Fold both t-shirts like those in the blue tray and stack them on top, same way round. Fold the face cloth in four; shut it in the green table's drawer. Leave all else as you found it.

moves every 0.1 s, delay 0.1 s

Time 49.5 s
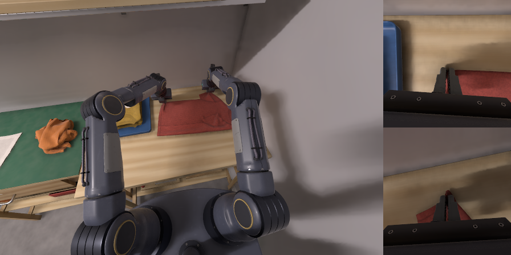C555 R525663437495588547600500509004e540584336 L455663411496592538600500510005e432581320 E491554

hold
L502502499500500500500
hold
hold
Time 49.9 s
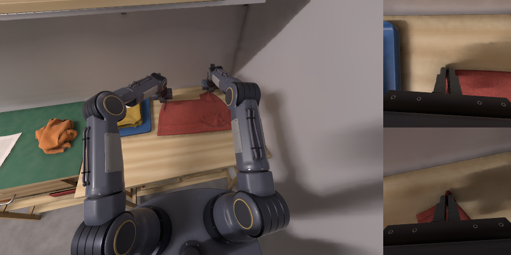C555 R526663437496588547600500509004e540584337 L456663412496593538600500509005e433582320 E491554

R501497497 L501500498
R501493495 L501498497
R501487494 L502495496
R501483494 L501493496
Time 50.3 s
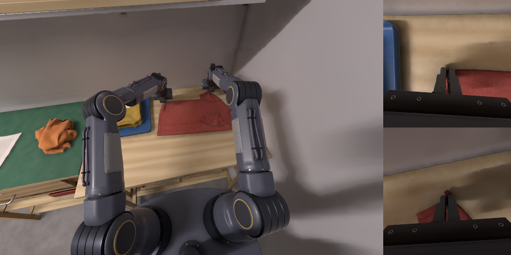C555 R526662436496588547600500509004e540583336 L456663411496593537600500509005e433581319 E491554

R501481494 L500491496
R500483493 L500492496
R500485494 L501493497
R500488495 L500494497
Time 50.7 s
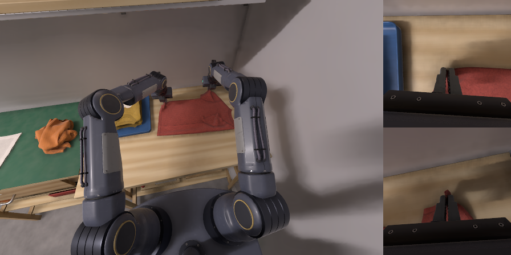C555 R526655434496588547600500509004e540577333 L456660410497593537600500509005e433579318 E491554

R500493497 L500496498
R500497498
hold
hold
hold
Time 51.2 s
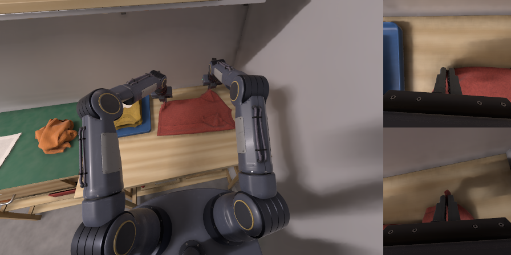C555 R526653433496588547600500509004e541575332 L456659409497593537600500509005e432578318 E491554

hold
R500497497 L500498498
R500494494 L500497497501500500500
R500490492501500500500 L500496496
R501488489 L500495495502500500500
R501487487502500501500 L500494494503500500500
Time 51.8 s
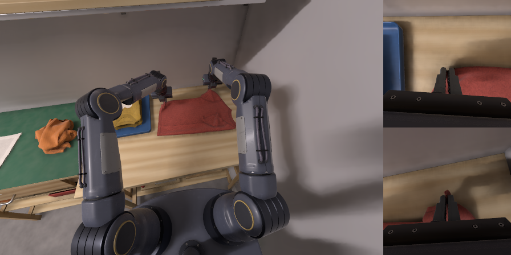C555 R526651431496588547600500509004e541572330 L456658409497592538600500509005e432577317 E491554

R501485484 L500493493503500500500
R501484481502500500500 L500493492503500500500
R502483479502500500500 L500493491503500501500
R502485478502500500500 L500493491503500501500
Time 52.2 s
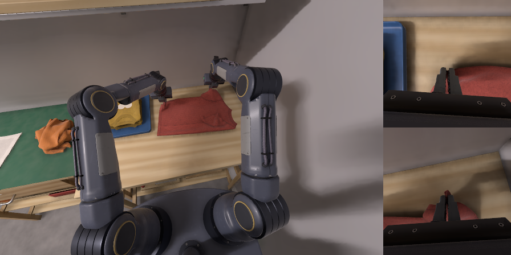C555 R527645425495587549600500509004e542563325 L456656406497591542600500509005e431572314 E491554

R502486477503500500500 L501494490503500500500
R502487475503500500500 L501495490504500500500
R502488474503500500500 L501496489504500500500
R502489474503500500500 L501496489504500501500
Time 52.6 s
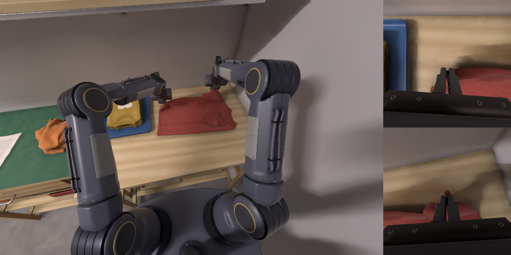C555 R528639416495585553600500509004e544554316 L457654403496589546600500509005e431567311 E491554

R502491474503500500500 L500496489504500501500
R502494473503500500500 L501497489504500500500
R502497474503500501500 L501498489504500500500
R502501473503500501500 L501500489504500500500
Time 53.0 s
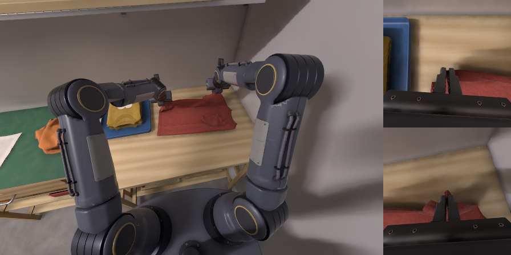C555 R529636406495582557600500509004e545546307 L457653399495586551600500509005e432562307 E491554

R503504474502500500500 L501499489504500501500e504493494
R502508473502500500500 L500501489503500501500e505494494
R502511474503500500500 L500502490503500500500e508493495
R502513475503500500500 L500503490504500500500e511493495
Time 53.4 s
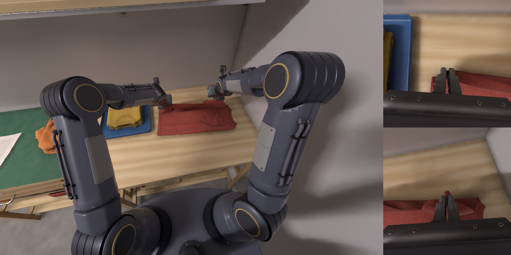C555 R530637396494580560600500509004e545542300 L457653395495583556600500509005e434558304 E491554

R502513477503500500500 L501504489504500500500e513493496
R502514478502500500500 L501505490504500501500e516495496
R502515479502500500500 L500504491504500501500e519495496
R502517481502500500500 L500505491504500500500
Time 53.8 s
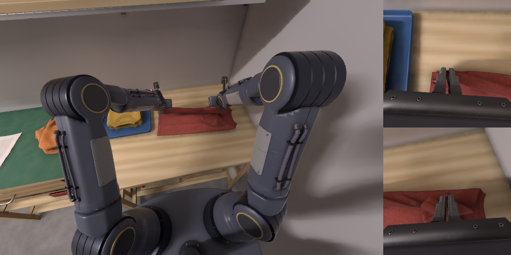C555 R530643386494578563600500510004e541540297 L458655391494580560600500509005e440555302 E491554

R501519482502500500500 L500505491503500500500
R501519483502500500500 L501506492503500500500e527498497
R502517486 L500506493503500501500e524500498
R501515489501500500500 L500505493e512501500
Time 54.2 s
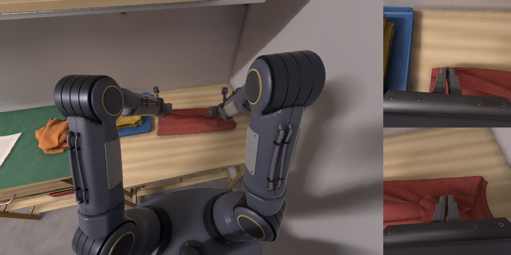C555 R531651379494576565600500509004e534541298 L458657388494577564600500509005e450553300 E491554

R501514491501500500500 L500504494502499500500e500502502
R500510493 L499503496502499500500e494502503
R501507495501500500500 L499502498502500500500e493502503
R500503497 L500501498
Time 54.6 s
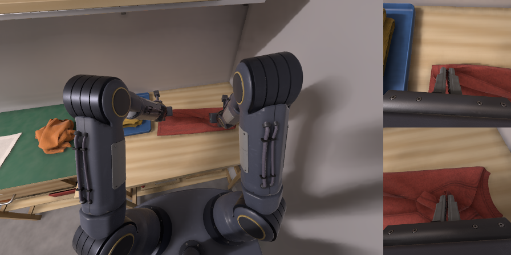C555 R532657376494575566600500510004e530543301 L458659386494575566600500509005e451553300 E491554

R500501498
hold
hold
R500499499500500500516 L500499499500500500515
hold
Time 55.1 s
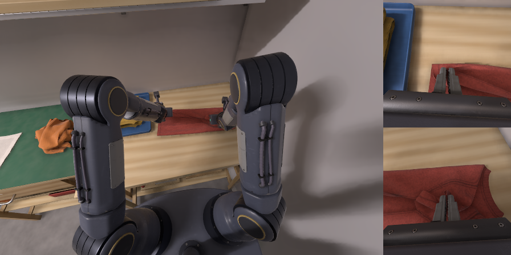C555 R532658375494574567600500510004e529544301 L458659386494574567600500509005e450553301 E491554

hold
hold
hold
hold
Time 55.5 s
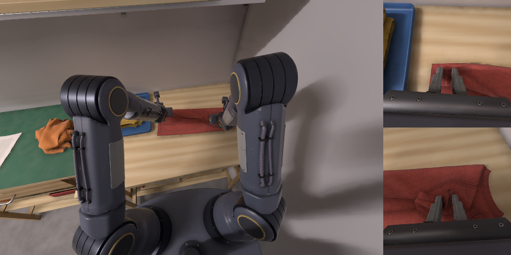C555 R532658375494574566600500509020e529544301 L458659386494574567600500509017e450553300 E491554

R500499499500500500520 L500499500500500500520
hold
L500500499
hold
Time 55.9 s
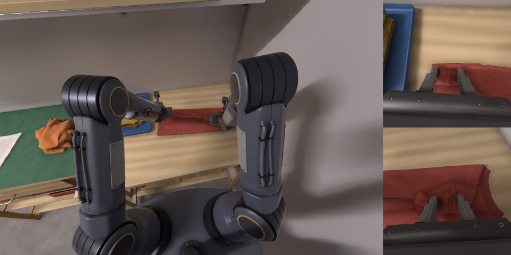C555 R532658375494575566600500509040e529544301 L458659386494574567600500509040e451553300 E491554

R499500498 L500500497
R500500495 L500499494
R500500491499500500500 L501500490499500500500
R501499487498500500500 L501500486498500500500
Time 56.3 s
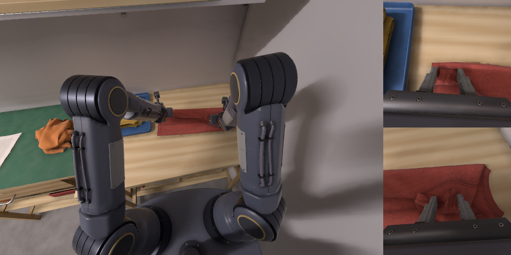C555 R532658374494575566600500510040e529544301 L458659385494574566600500509040e450553300 E491554

R501499484497500500500 L502500483497500499500
R502499483496500500500 L501500482497500499500
R501499485496500499500 L500501483496500500500
R502499487495500499500 L500500487496501500500
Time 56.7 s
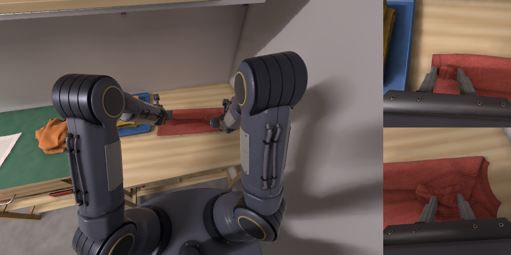C555 R532658369494577563600500510040e531542298 L459660379494577564600500509040e450551298 E491554

R502497489495500500500 L500498489495501500500e506496494
R503495489495500500500 L499496491495502500500e497495494
R502492489495500499500 L499494492494503500500e483496496
R502489490494500499500 L498491492494503500500e464497497
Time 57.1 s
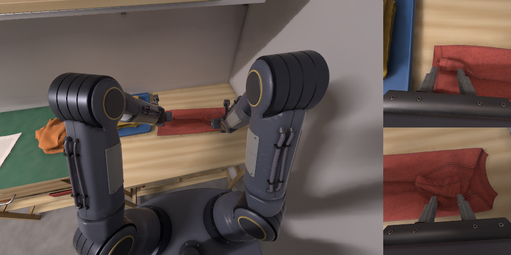C555 R533657364494581558600500510040e535539294 L458659375495581559600500508040e451548295 E491554

R503487492494500499500 L497487492494503500500e455497496
R504484492495500500500 L496484492494503500500
R504482493495500500500 L495481493494504499500
R504481493494500500500 L495480494495504499500
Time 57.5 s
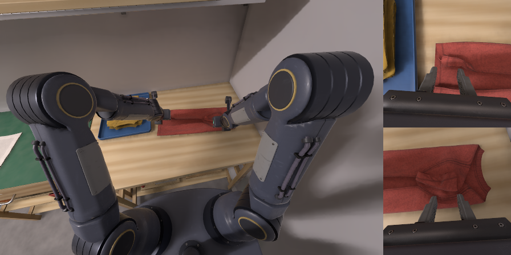C555 R534653361495585552600500510040e542536288 L458655372497585553600501504040e436547293 E491554

R504481495495500499500 L495479495495503500500
R504481496495500499500 L496480495495503500500
R503484497496500499500 L496482496496502500500
R503487499497500500500 L497486498497501500500
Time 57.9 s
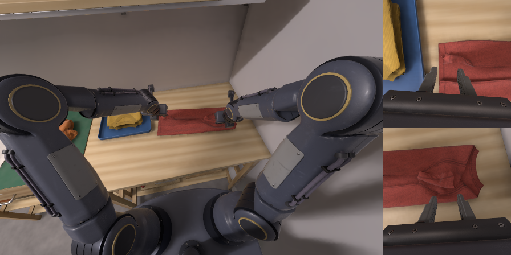C555 R536644359496589545600500510040e551534281 L455646370500589545600500498040e426546288 E491554

R502492499 L499492499498501500500
L499496499
L499498499
hold
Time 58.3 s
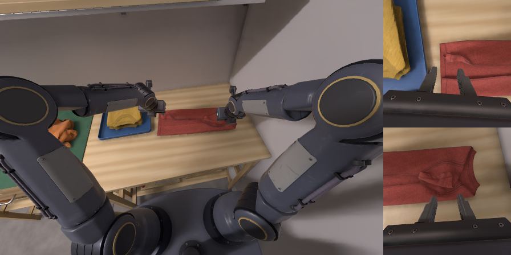C555 R537641359496591542600500510040e554534279 L455642370501591542600500497040e423546287 E491554

hold
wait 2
R499499499
hold
hold
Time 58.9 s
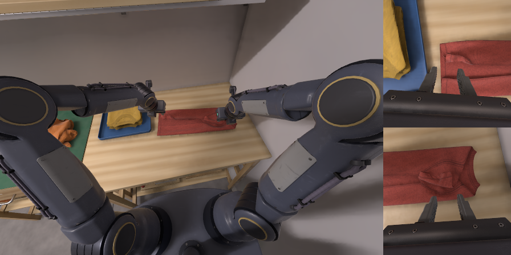C555 R537641359496591542600500510040e554534279 L455642370501591542600500497040e423546287 E491554

hold
R498500508499500500500 L500500506499499500500
R497501517498500500496 L501501514498499500495
R495502529497501499500 L502504523496498500500
R494503535496500499492 L503505528496498500490
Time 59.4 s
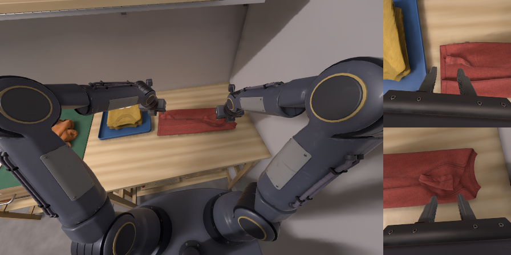C555 R536641362496591541600500510040e552534282 L455643373501591541600500498040e424547289 E491554

R492506537495500500500 L504507530495497500500
R494508533494500500489 L503509527495497500486
R494510529495500500500 L503511523495497499500
R495512526495500499497 L502513520495497499496
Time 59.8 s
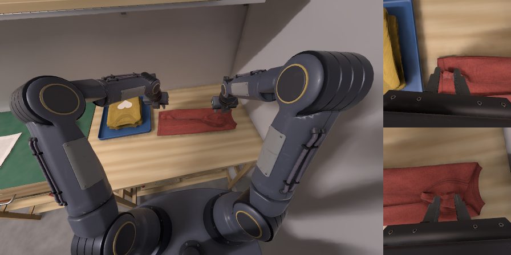C555 R534644376497594534600500509028e547539296 L456646384499594534600500502026e427555300 E491554

R495514520495500499500 L502514515494497500500
R496515516495500500496 L502515511494497500495
R497516510495500500500 L502515507495497500500
R498517506495500500500 L501516504495497500500
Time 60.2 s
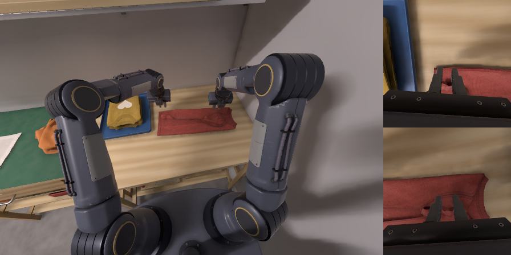C555 R531650386498596527600500509021e543546307 L457652391499597526600500506017e430564309 E491554

R498518501496500500500 L500517499
R499519498 L500518497498499500500
R500517495 L499514495
R500513494500500499500 L500511494
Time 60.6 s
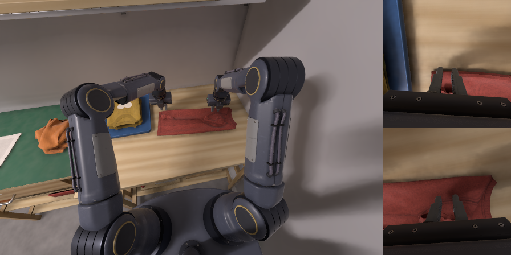C555 R531657387498598521600500509021e541551313 L457659392498598521600500509017e431569313 E491554

R501507494 L500506494
R500502493 L500502493500500500497
R501500491500500500497 L501499492500500500496
R501499488 L501499489500500500509
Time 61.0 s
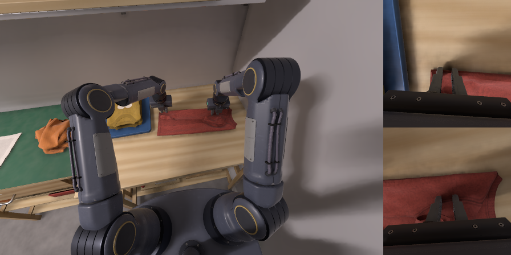C555 R531661385499598521600499509021e541552314 L457662390498598521600500509017e431569313 E491554

R501499485 L501499487
R501499484500500500509 L501499486
R501500483 L501499485e495494495
R502500483 L501499485
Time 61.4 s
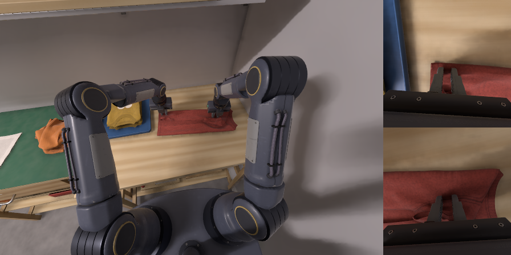C555 R531661380498598521600500509018e541549311 L458662385498598521600500509016e431566310 E491554

R502499483 L501499486
R501500483 L501500486
R501499483 L501499485
R501500483 L501499485
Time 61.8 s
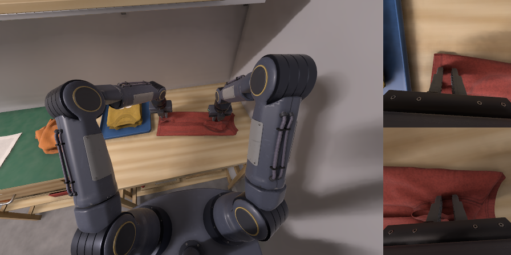C555 R532662373499598521600500509020e542547308 L458662379498598521600500509016e429563308 E491554

R502500483 L501499486
R501500484 L501500486
R501499485 L501500487
R501499486 L501499488
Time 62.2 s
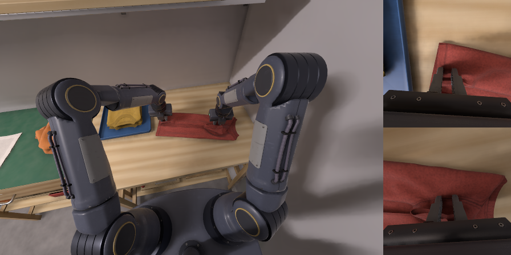C555 R533662367498598521600500509020e543544304 L459662374498598521600500509016e429560305 E491554

R501499489 L501499491
R501499491 L501499493
R502495493 L500495495
R504490493 L500490495
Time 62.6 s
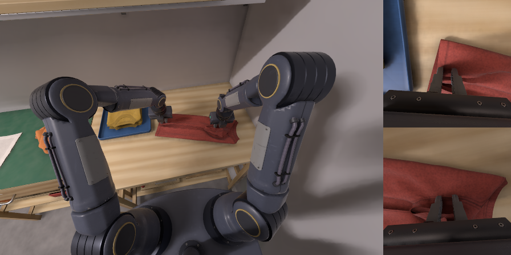C555 R533662362499598521600499510020e543543302 L459662370498598521600500509016e429558303 E491554

R505485492 L501483494
R506481491 L501480494
R507479490 L501478493
R508479490 L501479493
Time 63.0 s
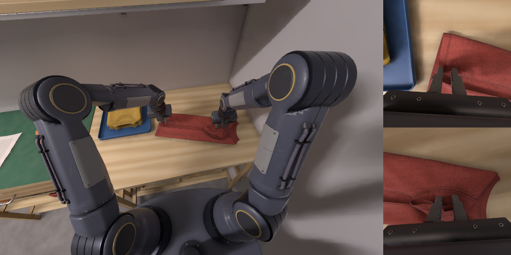C555 R535656359498598521600500509020e546540296 L459656368498598521600500509016e428555300 E491554

R507479490 L501478493
R507479490 L500478494
R506483491 L500482494
R505488494 L501487496
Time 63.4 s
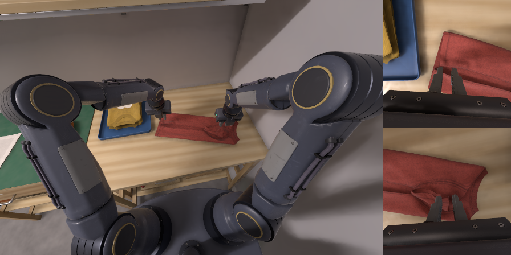C555 R538648356498598521600500509020e551536288 L459648366498598521600500509016e427550295 E491554

R502493497 L501493497
hold
hold
hold
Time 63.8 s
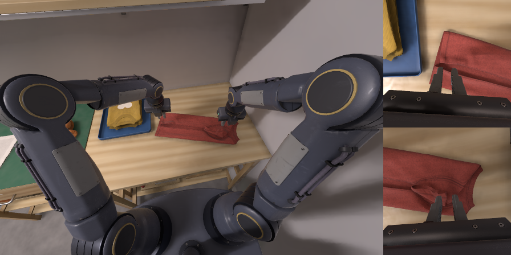C555 R539645354499598521600499509020e554535284 L460644365498598521600500509016e427549293 E491554

R500499497 L504499500
R501499496502501500500 L509499501501500500503
R502499494503501501500 L515499501501501500500
R503499493503501500503 L519500501500501500505
R503499492503502500500 L526500502500501500500
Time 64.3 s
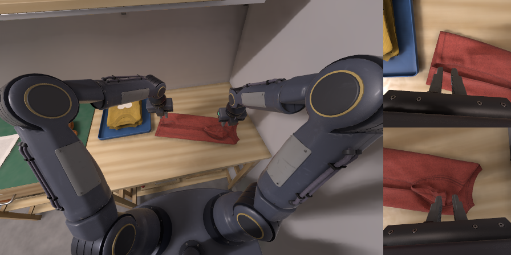C555 R540644353498597523600500509020e555535283 L463644366498598521600500509016e429549294 E491554

R504500490504503500505 L530500503501502500500
R505500489505503500500 L535499503
R505500488506503499506 L537499503501502500505e518508512
R504500489506503499500 L538500503501502500500
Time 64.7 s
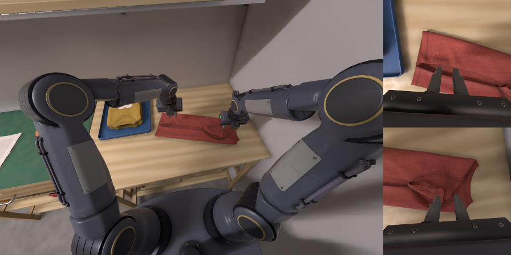C555 R541645350499596528600499505025e557534278 L475644367498598522600500506021e436551297 E491554

R504501490506503500500e501498488 L538500503501502500503
R504501491506502500500e499498490 L538500502501502500500
R503501491505502500503e499498491 L538500502500502499503
R503501491505503500500e498499492 L537500502500502499500
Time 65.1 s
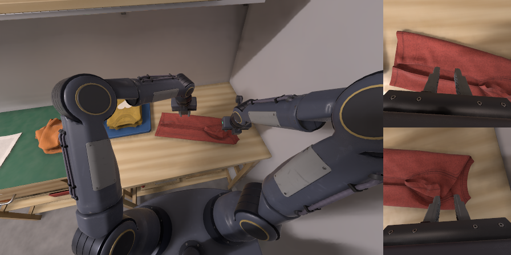C555 R543645346501593536600499501027e558533273 L491645369499597523600500504029e444554302 E491554

R503502492506503500500e496499493 L536500502501502500500
R503503493506503500500 L537500502501503500500
R502503493506503500504 L537500502501503500505
R502503494505503499500 L536501502501502500500
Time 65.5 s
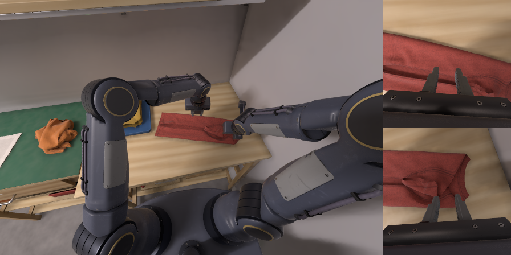C555 R544646343502590543600499498030e556532270 L504645370499597523600500501032e454558305 E491554

R502503494505503499500 L537501502501502500500
R502503496506503500500 L535502502501502499500
R501503496506503500503 L535502501502503499500
R500503497506503500500 L535504501502503500500
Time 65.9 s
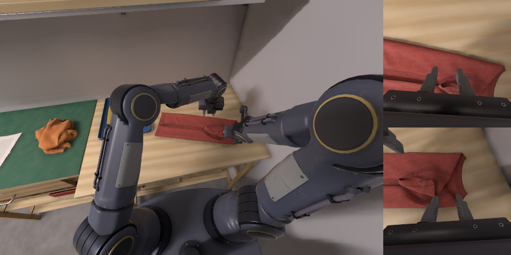C555 R546648341504587550600499493034e544531269 L521646371500597524600500497037e465564307 E491554

R500503497506503500500e451507507 L535507501502503500500
R501504499505502500500 L536511501501503500500
R500505499504502500500e457513512 L535513500501503499500
R500508499503501500500e464514514 L532513500502503499500
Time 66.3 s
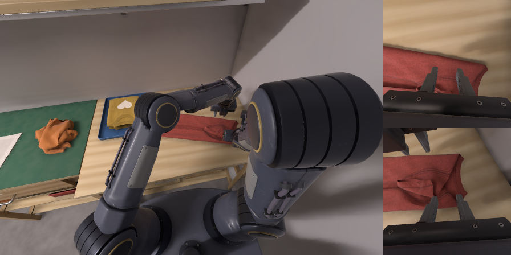C555 R546650340507582557599500489037e525534272 L536649372501597525600501493037e477572308 E491554

R499510499e472514517 L529513499502503499500
R500511500 L525511499501503500500
R500510499 L521509499501502500500
R499508498 L516507499
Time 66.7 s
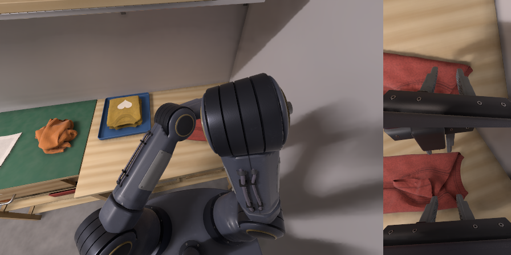C555 R546653341507581559599500488037e513539278 L548654372503596527599500489037e487582308 E491554

R499505498 L510505499501501500500
L505502499
R500501499
hold
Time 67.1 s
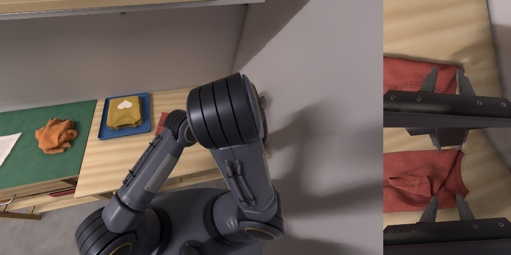C555 R546656340507581558599500488037e509542282 L554657372503596527599501488037e492587307 E491554

hold
hold
hold
R499498499
L499498500
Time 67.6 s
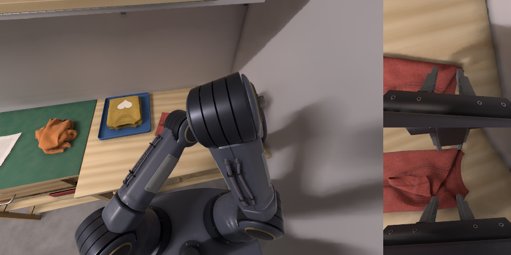C555 R546656340507581558599500488037e509542282 L554657372503596527599500488037e492587307 E491554

hold
R499499500
hold
hold
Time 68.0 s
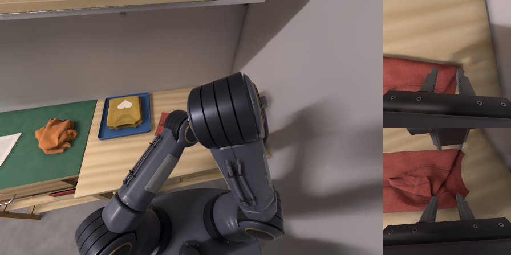C555 R546656341507581558599500488037e509541282 L554657372503596527599500488037e492587307 E491554

R499501499 L499501499
R499503499 L499503499
R499505499 L498505500
R499506499 L498506500
